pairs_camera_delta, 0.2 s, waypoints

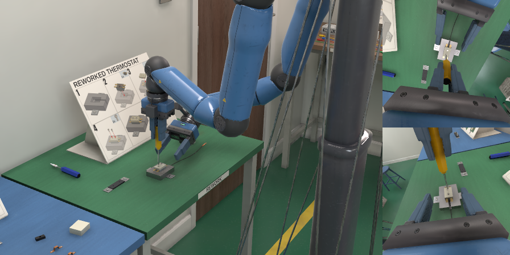R -76 82 1919, -50 69 -52, -84 -23 50, 66. L -105 25 1852, -1 91 41, 87 21 -45, 16. Base. Camera 916, 1 -91 -41

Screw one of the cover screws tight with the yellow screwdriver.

R: rotation rx=+0.1 ry=+0.0 rz=-0.1 | L: position x=+0 y=+4 z=+2 rotation rx=+0.0 ry=+0.3 rz=+0.1 grip=-16 | base forward=+0 left=+0 turn_left=+0.0
